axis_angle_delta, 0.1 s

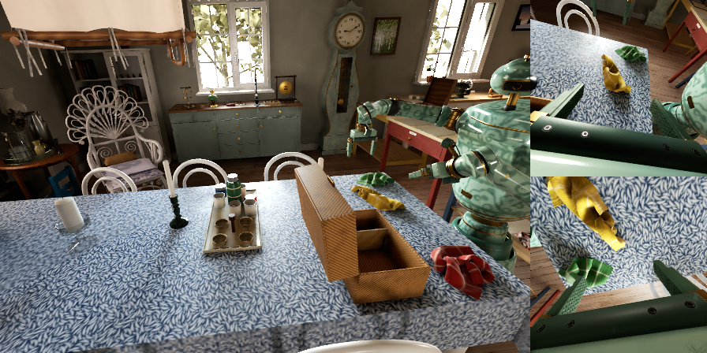R 590 -216 216, 0 -1 -100, 100 2 0, 110. L 510 158 270, 1 -82 -57, -100 -1 0, 110. Base. Camera 1157 922 683, -6 -90 -44, -100 9 -3

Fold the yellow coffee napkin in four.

right position: 0.0 0.0 -2.1; rotation: 0.41 0.90 -0.18 0.1
left position: 0.0 0.0 -2.1; rotation: -0.44 0.77 -0.46 0.1
base: 0.0 0.0 0.0
